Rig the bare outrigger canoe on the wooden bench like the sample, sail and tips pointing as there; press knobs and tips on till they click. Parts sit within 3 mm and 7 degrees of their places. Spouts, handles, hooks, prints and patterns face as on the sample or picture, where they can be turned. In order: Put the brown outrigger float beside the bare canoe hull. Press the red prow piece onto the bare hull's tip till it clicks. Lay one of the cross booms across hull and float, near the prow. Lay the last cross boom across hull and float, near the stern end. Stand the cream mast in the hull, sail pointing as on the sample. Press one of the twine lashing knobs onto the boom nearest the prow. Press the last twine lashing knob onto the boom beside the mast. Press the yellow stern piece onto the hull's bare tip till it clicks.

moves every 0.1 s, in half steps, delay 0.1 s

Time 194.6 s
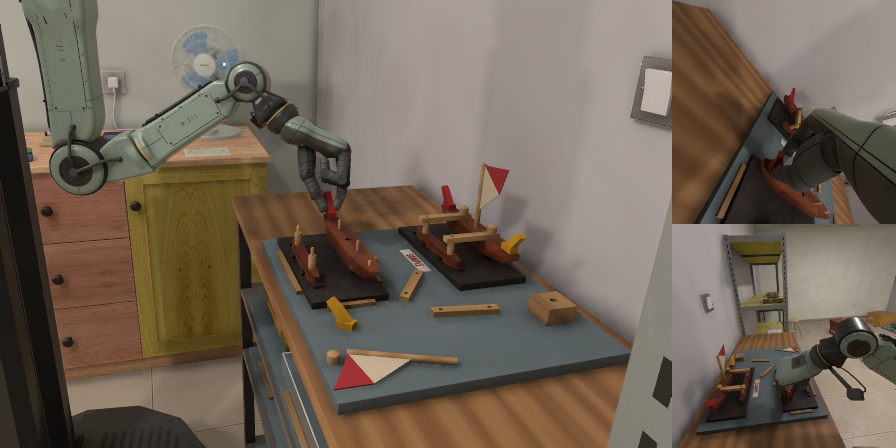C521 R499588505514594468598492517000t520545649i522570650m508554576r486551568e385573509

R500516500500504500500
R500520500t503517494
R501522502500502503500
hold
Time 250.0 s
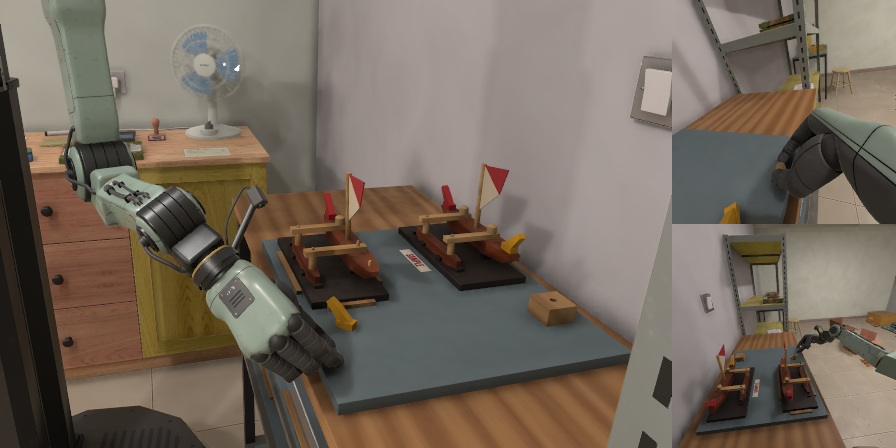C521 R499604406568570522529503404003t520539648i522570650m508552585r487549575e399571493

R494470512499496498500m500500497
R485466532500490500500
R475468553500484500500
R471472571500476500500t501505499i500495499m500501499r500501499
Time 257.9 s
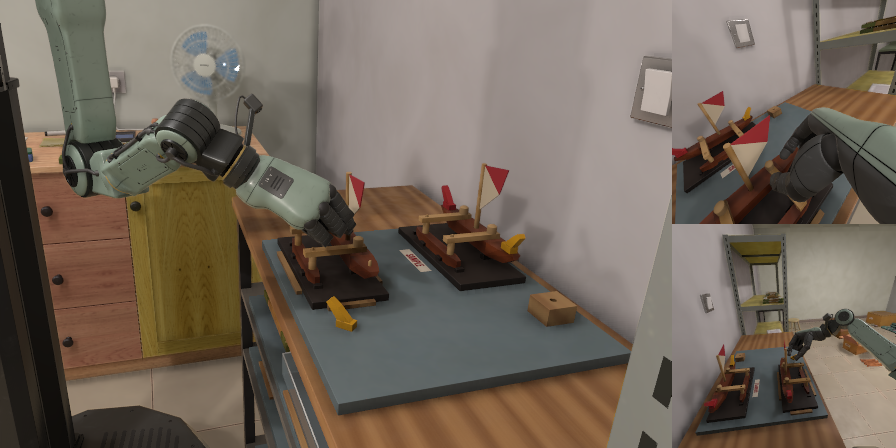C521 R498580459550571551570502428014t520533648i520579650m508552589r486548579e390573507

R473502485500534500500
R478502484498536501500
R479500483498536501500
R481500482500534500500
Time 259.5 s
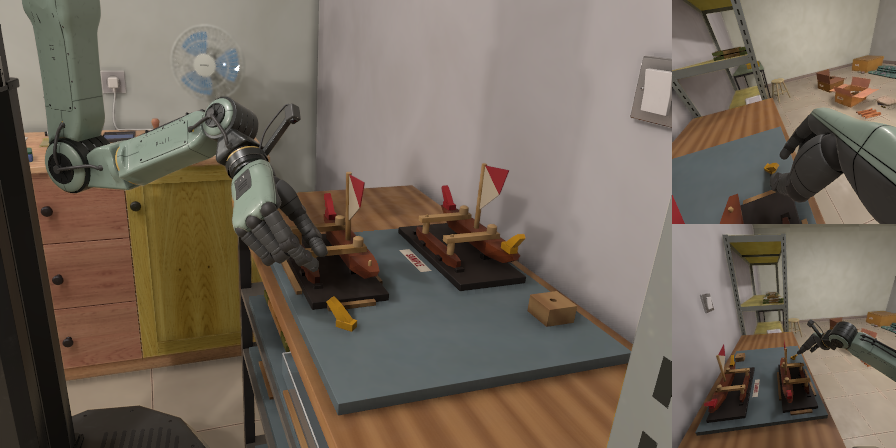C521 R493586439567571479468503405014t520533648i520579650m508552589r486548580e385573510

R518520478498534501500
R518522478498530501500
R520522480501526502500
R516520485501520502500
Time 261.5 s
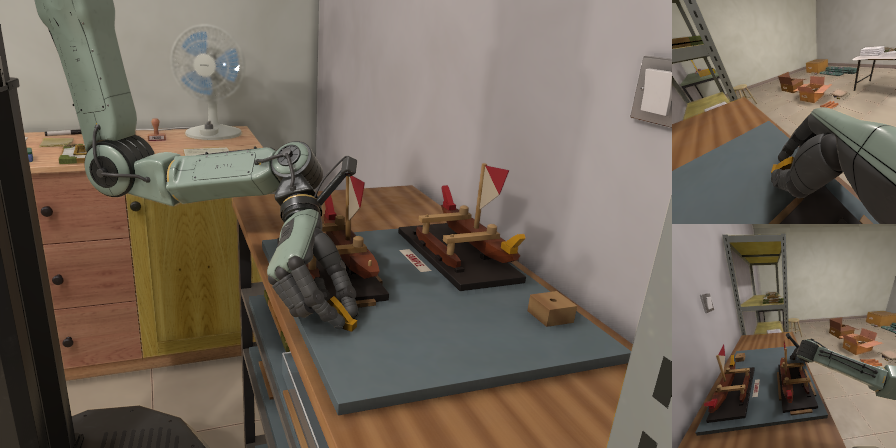C521 R503602429558572461442502418003t520540648i521571650m508552589r486548580e403572505

Rt500504500i501495500
Rt500504500i501495500
Rt500502499i501496499
Rt500508497i501492496m500500497r500501497
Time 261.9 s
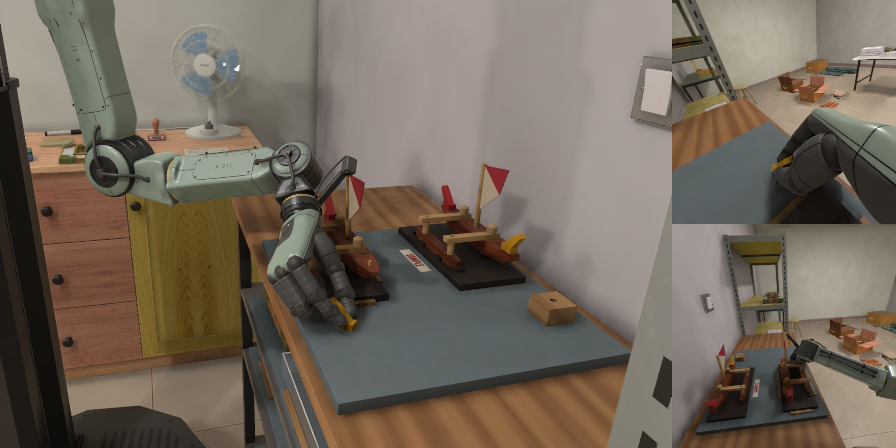C521 R503602429558572461442502418000t520541649i522568651m508552589r486548580e403572505

R500498500t501513495i502487494m500500496r500500496
R500486500i502488495
R500474503500494500500m500500496r500500497
R500470503500484500500i502488496m500500496r500500497
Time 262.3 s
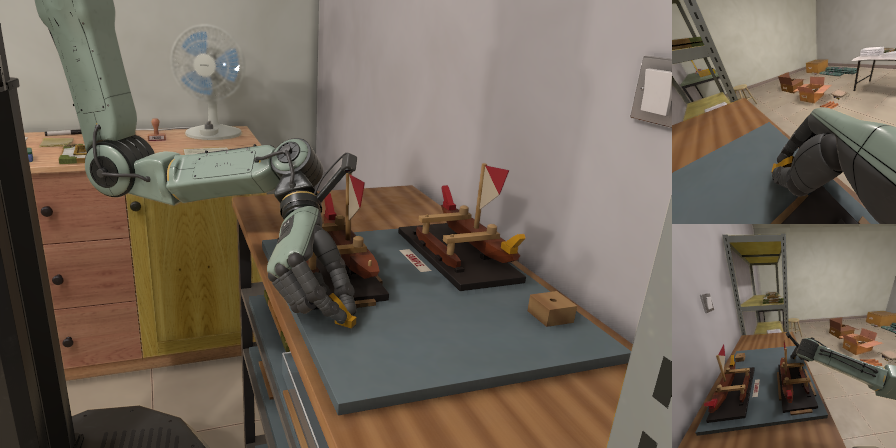C521 R503599430558572462444502417000t520542648i522567650m508552585r486548575e403572505

R500476500500478500500m500500496r500500497
R501478502500470500500m500500496r500501497
R501478502500466500500m500500496r500501497
R501478502500464500500
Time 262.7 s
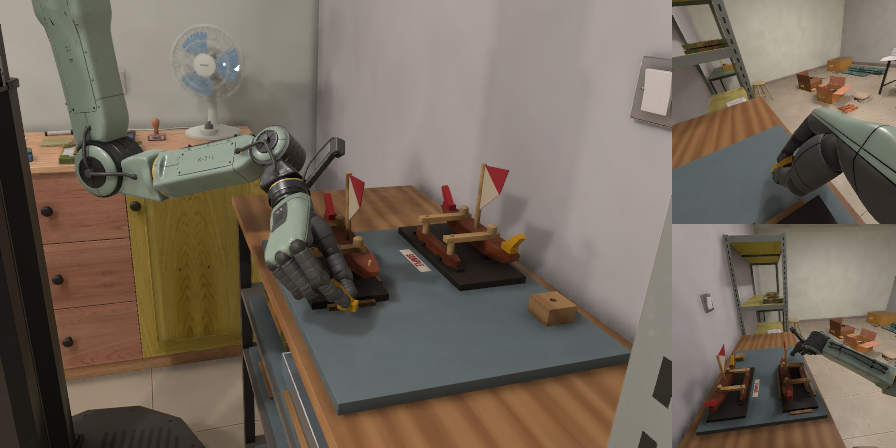C521 R504594431565572476463502407000t520542648i522568650m508553580r486549571e397573506

R501478502499464498500m500500497r500501497
R501482502499464498500
R503484500500464500500t502512497m500501498r500501498
R503484500500464500500
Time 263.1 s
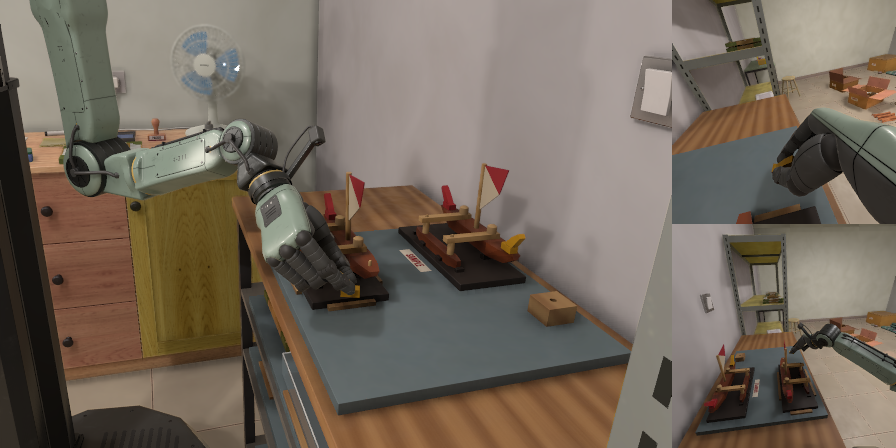C521 R504590432569572495490502401000t520542648i522568650m508553577r486550568e392573507

R503484500500464500500m500501499r500501499
R503484500499464498500
R504484502499462498500
R504486502500462500500
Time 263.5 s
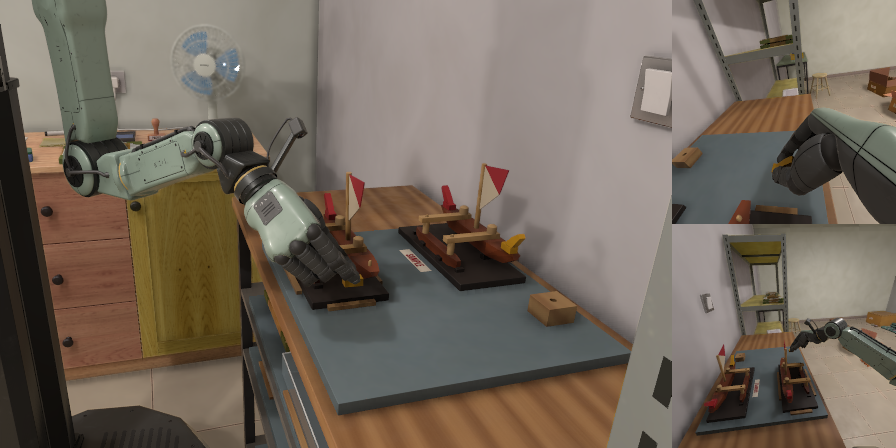C521 R505587433568572514518501402000t520542648i522568650m508554576r486551568e393573506

R505486503502464499500
R507486502502464499500
R507488502500464500500
R507490505500464500500
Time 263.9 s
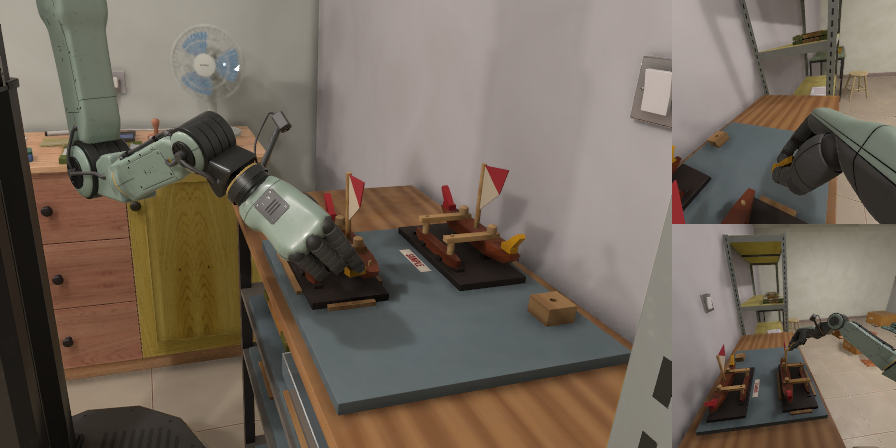C521 R506584434562572532544502410000t520542648i522568650m508554576r486551568e397572500

R508490507500464500500
R509490505500464500500
R511492507500462500500
R509494508500462500500
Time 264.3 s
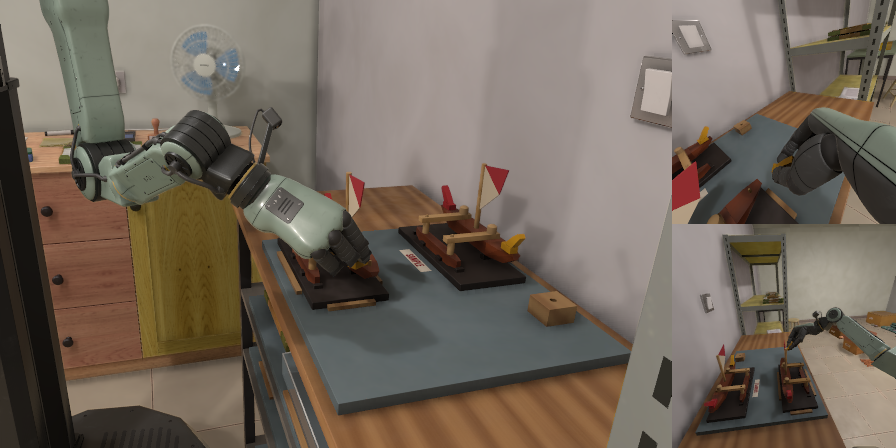C521 R508582436551572548568501426000t520542648i522568650m508554576r486551568e403570491

R510496510501464502500
R511496511501464502500
R511498511500464500500
R511500511500464500500
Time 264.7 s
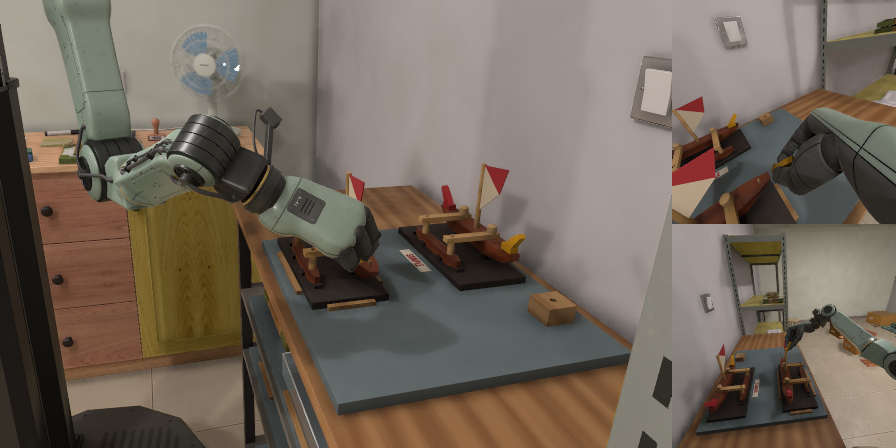C521 R509581439535572560585502448000t520542648i522568650m508554576r486551568e410567482

R513500513500464500500
R513498513500464500500
R512498516500464500500
R514500517500464500500
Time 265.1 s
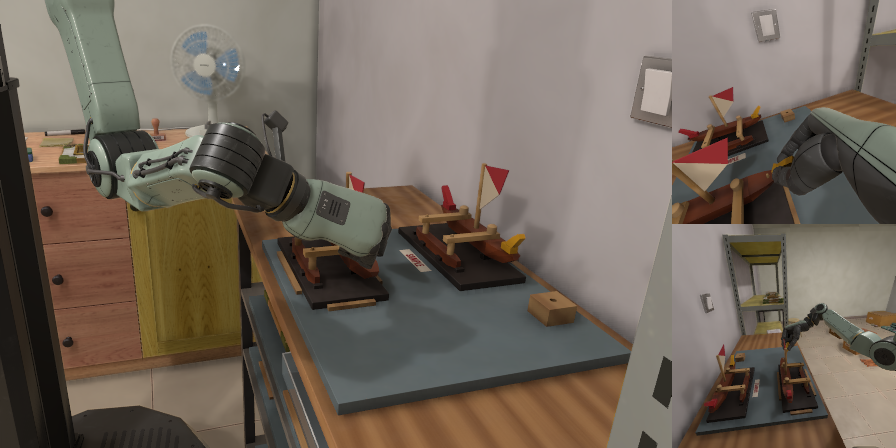C521 R511581443517572568597502474000t520542648i522568650m508554576r486551568e418562473

R514500517501464502500
R515500519501464502500
R516502520500466500500
R515506519500470500500t503512496
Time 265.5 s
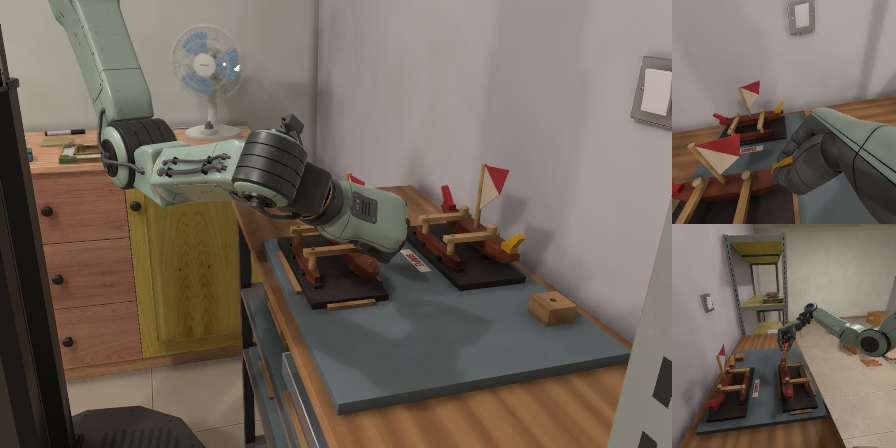C521 R514581447498571570600502501000t520542648i522568650m508554576r486551568e427555466

R511510517500474500500
R506514511500482500500
R504518505500490500500
R501512502499496498500
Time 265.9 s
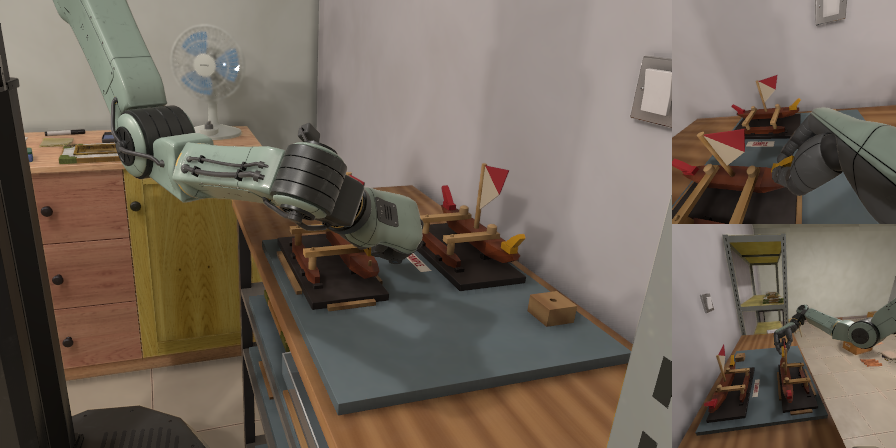C521 R515584450487571569599502516000t521542648i522568650m508554576r486551568e433550463

hold
R498500501500500500500
hold
hold
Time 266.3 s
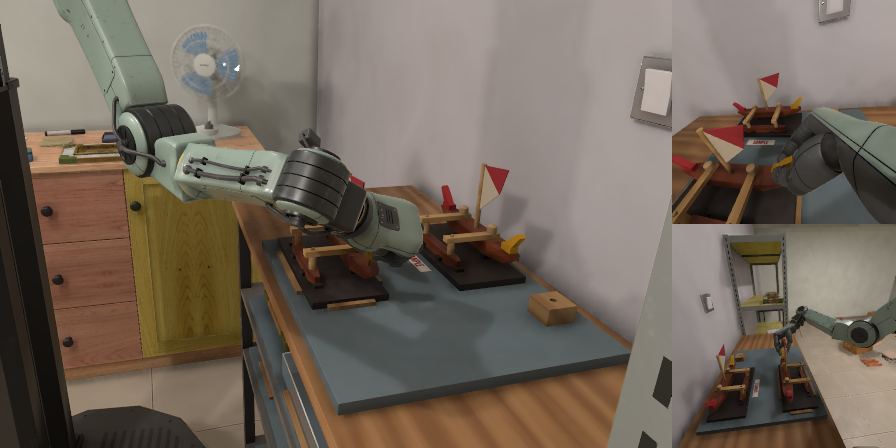C521 R515585450487571569599502517000t521542648i522568650m508554576r486551568e433550463

R500504500498498501500
R500508500497496500500
R501510502
R501510502
R500508500
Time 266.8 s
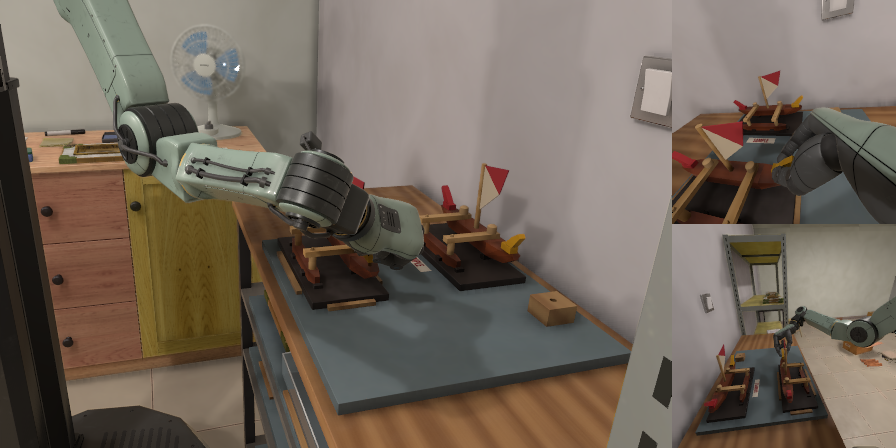C521 R515587450486572568598502519000t521542648i522568650m508554576r486551568e434550463

R500508500
hold
hold
hold
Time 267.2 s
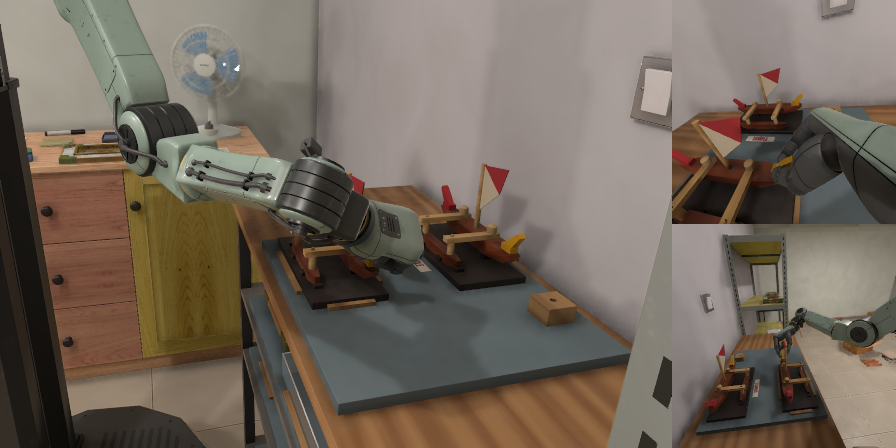C521 R515588450486572568598502519000t521542648i522568650m508554576r486551568e434550463

R500506500t502515495i502485495
R500510500500498500500t502516494i502484494
R500512500i503484494
R500516500500498500500
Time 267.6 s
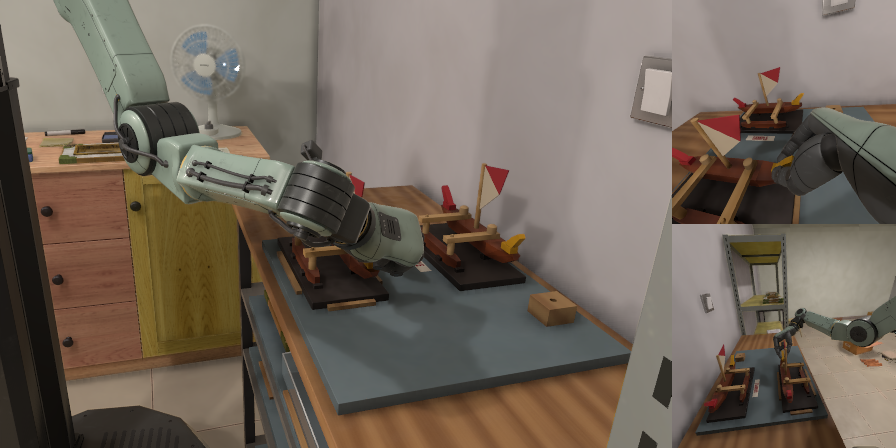C521 R515589450486572568598501519000t521543648i522567650m508554576r486551568e434549462

R500518500500496500500
R500522500
hold
Rt499516495i502484494
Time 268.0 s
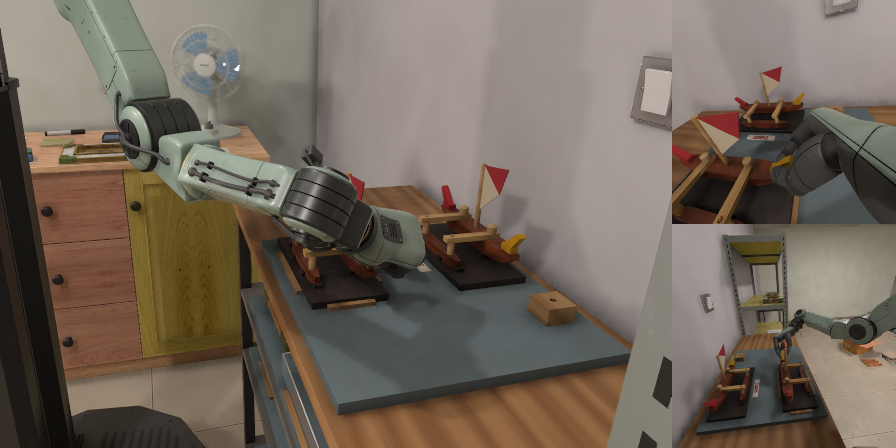C521 R515590450485572568598500521000t523542648i523567650m508554576r486551568e435548461

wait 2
R498510501498504504500
R497502502498506504500t499513497i501488496
R498502501t500504499i500496499
R498502501500502500500t501499500i500499500
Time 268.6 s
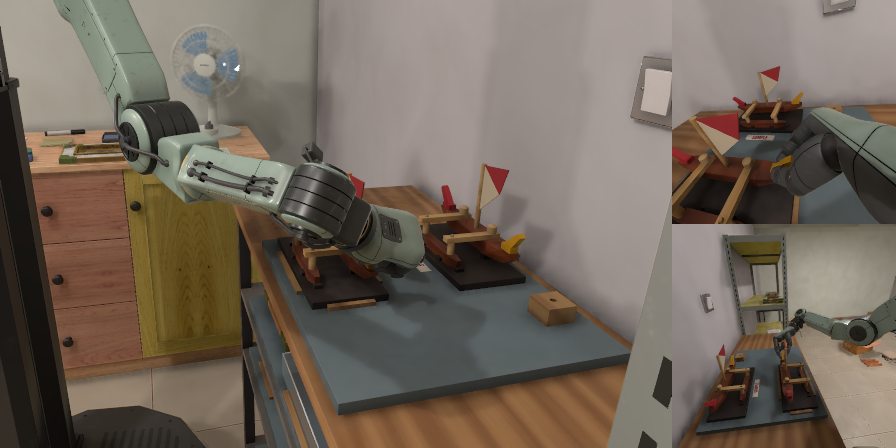C521 R515589450486572568598502519000t522542648i523567650m508554576r486551568e434549463

R498500501i500500499
Rt501499499i500500499
R498500501t501499500i500501500
R499496498t501497500i500502500
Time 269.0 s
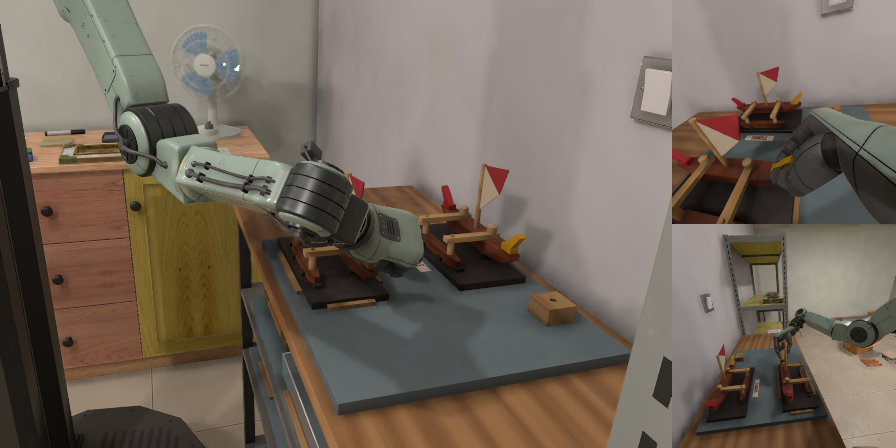C521 R515589450486572568598502518002t522540648i523569650m508554576r486551568e434550463

R501482492t500495500i499507500m500499503r500499503
R504466482t498496501i498508500m500497505r500498507
R506456475m500499509r500497508
R508452468t498498500m500500505r500498508
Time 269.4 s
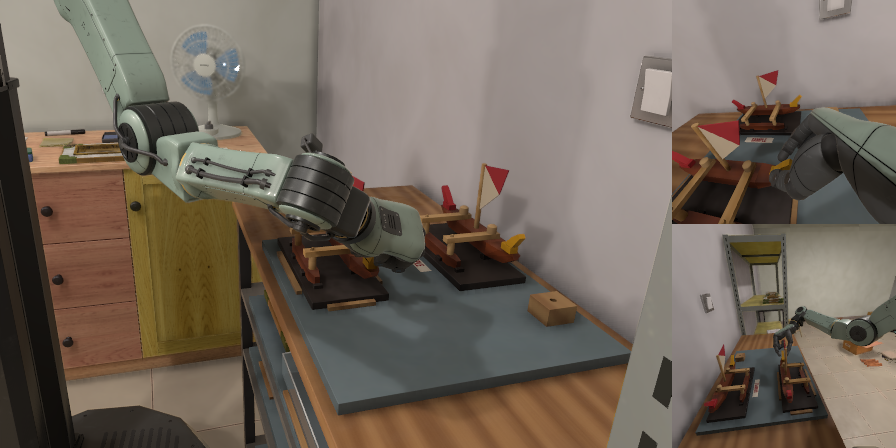C521 R516584447486572568598502518009t522535648i522576650m508552580r486550572e435547460

R510460464t498496500i499504500m500500503
R512468460t499494500i499506500m500500503r500500503
R511474456r500500502
R513476452i499503500m500500503
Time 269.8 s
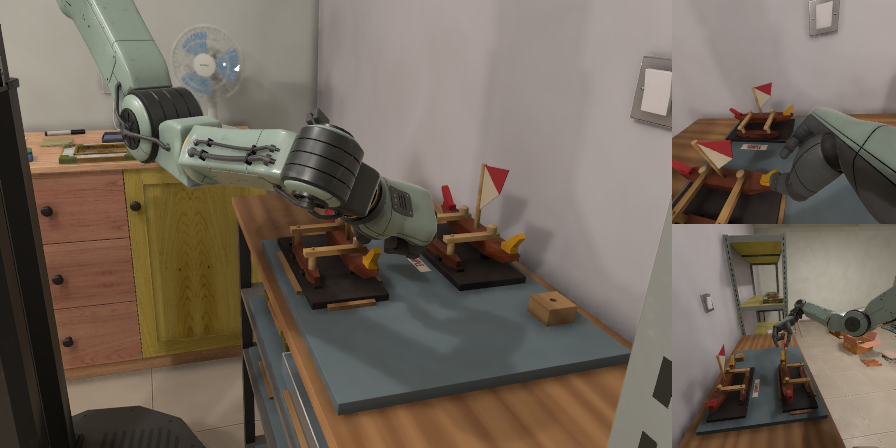C521 R518576439486572568598502518017t520531649i520582650m508552585r486548579e439539453

R512482460m500500503
R509486473t500499500
R503494488m500501502
hold
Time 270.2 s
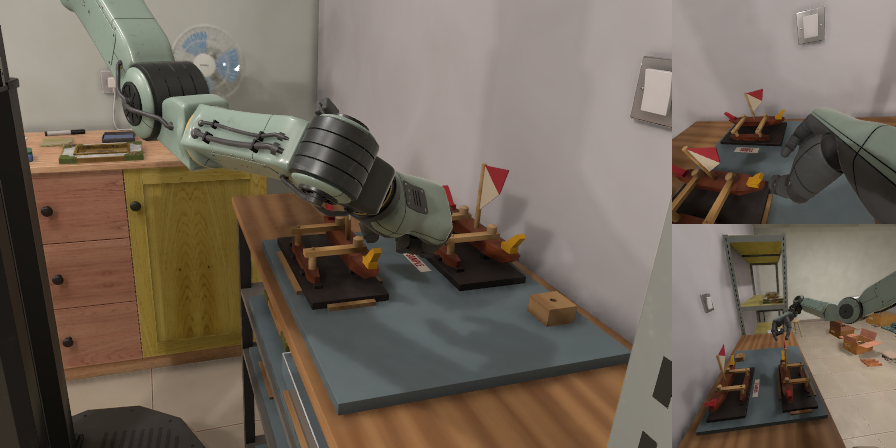C521 R520572431486572568598502518019t520529649i520584650m508552589r486548580e442531447

R501500502
hold
R500500500
hold
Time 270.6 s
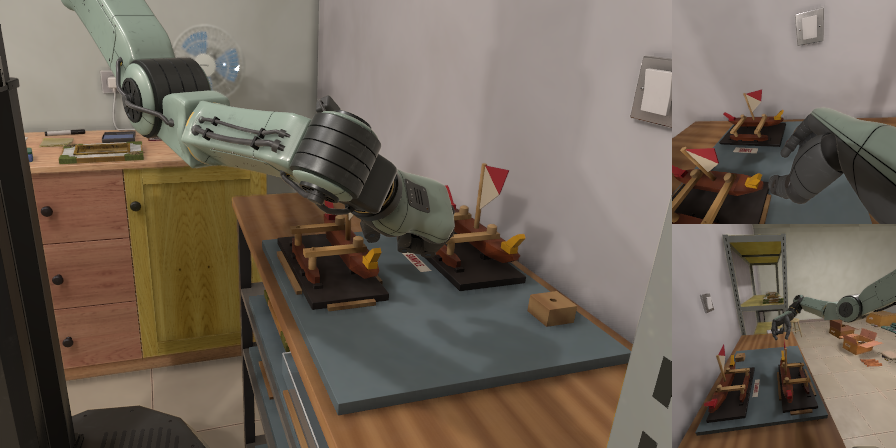C521 R520572431486572568598502518020t520529649i520584650m508553589r486548580e442531447

hold
hold
hold
hold
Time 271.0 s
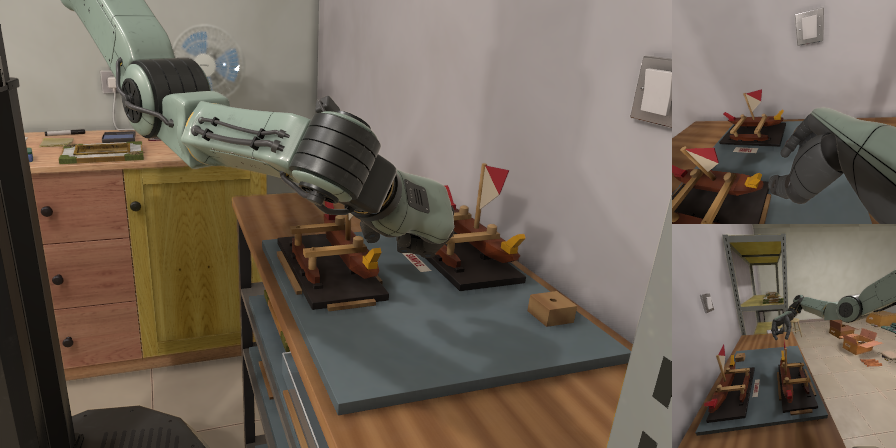C521 R520572431486572568598502518020t520529649i520584650m508553589r486548580e442532447

hold
hold
hold
hold
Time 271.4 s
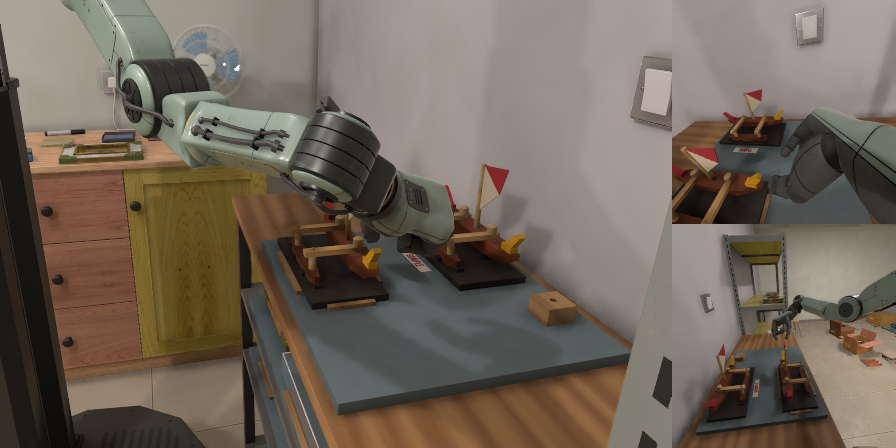C521 R520572431486572568598502518020t520529649i520584650m508553589r486548580e442532447

done
